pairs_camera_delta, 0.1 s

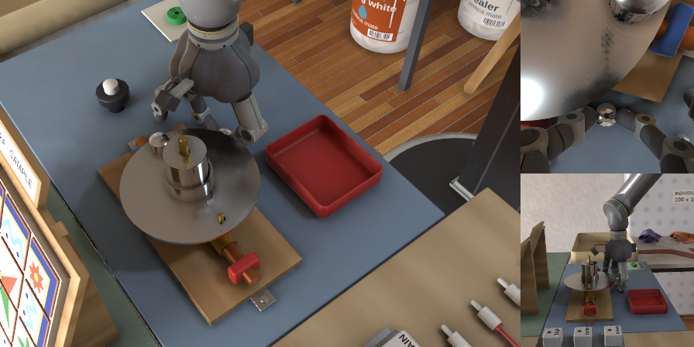R -54 -62 855, 0 59 81, -77 -51 38, 22, tips 0 -25 175, 30 96 176, 0 20 178, -30 95 176. Camera 1515, 0 -59 -80

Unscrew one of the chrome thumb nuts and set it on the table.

position x=+0 y=-4 z=-5 grip=+4 thumb thumb_x=+0 thumb_y=-2 thumb_z=+0 index index_x=+0 index_y=-1 index_z=+0 middle middle_x=+0 middle_y=+2 middle_z=+0 ring ring_x=+0 ring_y=+0 ring_z=+0
